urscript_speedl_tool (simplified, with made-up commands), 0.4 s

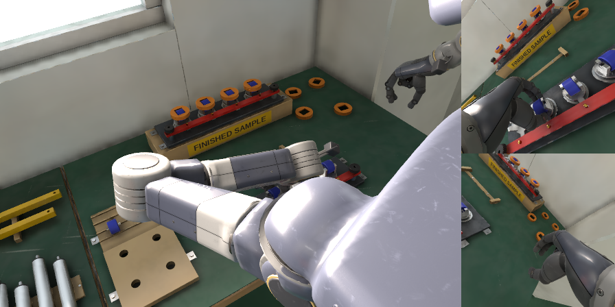R 418 608 833, 0 100 -1, -71 0 71, 34, tips 15 22 125, 24 71 126, 6 71 125, -10 40 66, -21 39 59. L 53 704 610, -1 100 0, 49 0 -87, 31, tips 16 -24 124, 24 -70 125, 6 -70 125, -10 -42 56, -22 -42 51. Base. Camera 760, -6 68 73, 100 8 0

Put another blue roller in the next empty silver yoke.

right: speedl(in_tool([-0.001, 0.000, 0.000, 0.00, 0.00, 0.00]), a=5)
right: rq_move(163)
right: set_thumb([0.000, 0.000, 0.000])
right: set_index([0.000, 0.000, 0.000])
right: set_middle([0.000, 0.000, 0.000])
right: set_ring([0.000, 0.000, 0.000])
right: set_little([0.000, 0.000, 0.000])
left: speedl(in_tool([-0.032, -0.013, -0.077, 0.00, 0.00, 0.00]), a=5)
left: rq_move(162)
left: set_thumb([-0.001, 0.009, 0.001])
left: set_index([0.000, -0.010, 0.001])
left: set_middle([0.000, -0.010, 0.001])
left: set_ring([0.000, 0.000, 0.004])
left: set_little([0.000, 0.000, 0.000])
set_base([0.000, 0.000, 0.000])
